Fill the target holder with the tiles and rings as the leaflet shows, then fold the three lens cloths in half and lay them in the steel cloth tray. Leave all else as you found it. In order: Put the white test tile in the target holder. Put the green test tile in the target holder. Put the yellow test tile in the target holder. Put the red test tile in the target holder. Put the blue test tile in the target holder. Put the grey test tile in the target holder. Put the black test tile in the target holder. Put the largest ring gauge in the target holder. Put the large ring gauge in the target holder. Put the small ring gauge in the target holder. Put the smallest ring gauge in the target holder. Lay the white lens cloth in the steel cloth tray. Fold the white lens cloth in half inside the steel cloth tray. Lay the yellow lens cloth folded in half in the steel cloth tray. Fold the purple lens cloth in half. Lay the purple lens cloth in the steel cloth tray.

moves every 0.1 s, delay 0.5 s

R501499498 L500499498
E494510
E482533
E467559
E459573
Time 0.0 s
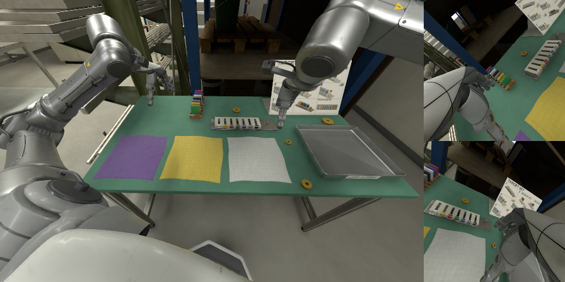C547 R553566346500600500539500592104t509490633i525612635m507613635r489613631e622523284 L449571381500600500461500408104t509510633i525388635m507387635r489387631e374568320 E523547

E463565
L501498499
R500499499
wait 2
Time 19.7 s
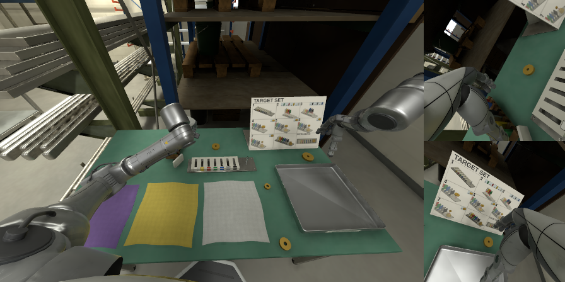C544 R607594348500600500530500595104t509490633i525612635m507613635r489613631e650534253 L469615377475596513462503408087t510502634i525398635m507399635r489457571e402611312 E510544

L490506491506515502500t502490500i500510500m500505500
L490506490506515501500t501491500i500505500m500505500
L491506490506516501500t500497500i500503500
L491506491506516502500t500497500
L490506491505516502500t500499500i500502500
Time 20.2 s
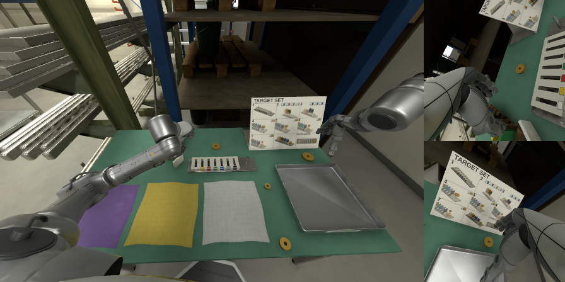C544 R607594348500600500530500595104t509490633i525612635m507613635r489613631e650534253 L465618373477593530438510422053t513486634i525415635m507417635r489457571e388611301 E510544

L490506491505516502500t500492499i500505499m500504499r500499498
L490506491506515501500t500499500i501500500m500501500r500499500
L490506491506515501500i500499500m500499500r500500501
L490507491506516502500
L490506491506516502500m500499500
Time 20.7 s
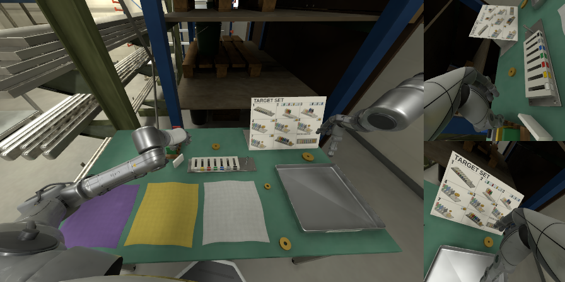C544 R607594348500600500530500595104t509490633i525612635m507613635r489613631e650534253 L460622369485588546418514445037t514477634i525423635m507423635r489457571e374606289 E510544

L490506491505515502500
L490507491505516502500
L490507492505516502500
L490506492506516502500
L491506492506516502500
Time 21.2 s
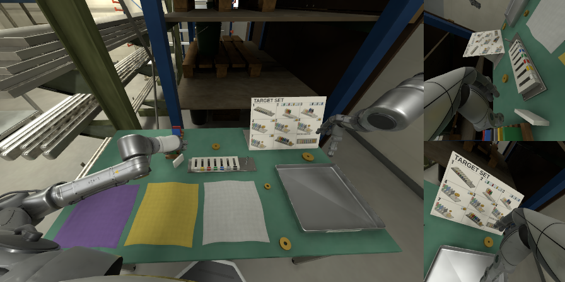C544 R607594349500600500530500595104t509490633i525612635m507613635r489613631e650534253 L456625365497581558405515473035t514475634i525424635m507423635r490457572e362595279 E510544

L491506492505516502500
L491506491505516502500
L491506492505514502500
L493505493504512502500
L494504494503511502500
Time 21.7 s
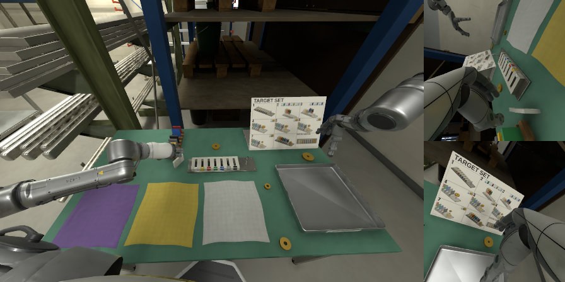C544 R607594349500600500530500595104t509490633i525612635m507613635r489613631e650534253 L452628361512575565401512504035t514475634i525424635m507424635r490457572e353577276 E510544

Re500501501 L493504495504511502500e511453528
L492505495504511502500e513463526
L494506495504512502500e512476522
L496512496503512502500e512489522
L498518500503512502500
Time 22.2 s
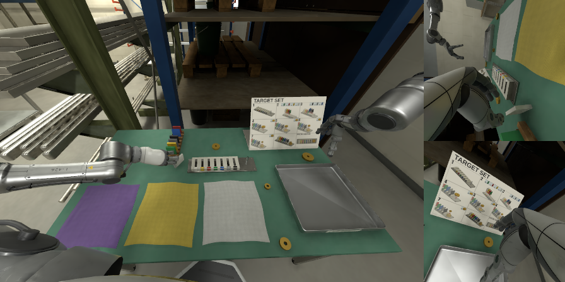C544 R607594349500600500531500595104t509490633i525612635m507613635r489613631e650534253 L448632357527569567405507530035t514475634i525424635m507424635r490457572e353553284 E510544

L503520505502508501500
L507519508
L506514507
L503508504
L501503501
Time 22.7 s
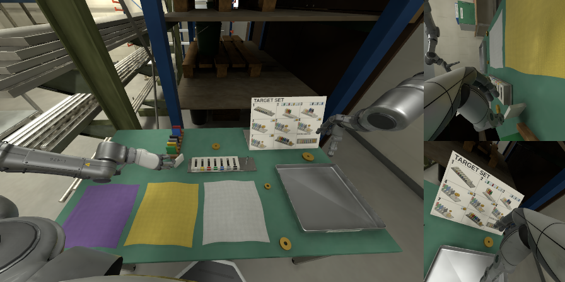C544 R607594348500600500531500595104t509490633i525612635m507613635r489613631e650534253 L445634356537565566412502548035t514475634i525424635m507424635r490457572e357542293 E510544

hold
hold
hold
L501501501t500497500i500502500m500503500
L503503502t501495500i500504500m500504500
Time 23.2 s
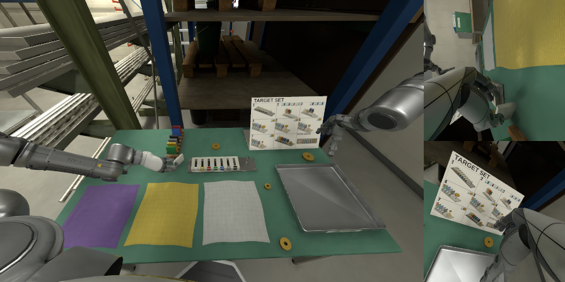C544 R607594348500600500531500595104t509490633i525612635m507613635r489613631e650534253 L447643359542564565416500554035t514475634i525424635m507424635r490457572e361547300 E510544

L505505505m500504500
L507507508t501496500i500504500m500504500
L506506508500500501500t500497500i500501500m500502500r500500499
L506505506t500501500
L503503504t500499500i500501500m500501500
L502501501t500492498i500504499m500504499r500500498
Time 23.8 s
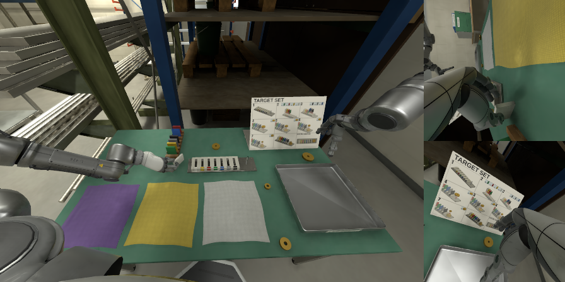C544 R607594348500600500531500595104t509490633i525612635m507613635r489613631e650534253 L448644360542564564416500554029t515472634i525426635m507427635r490457572e362549302 E510544

L501500500t500499500i500499500m500500501r500500501
Li500500501m500499500r500500501
Lt499504501i500499501
Lm500499500
Lt500500501i500502499m500502500
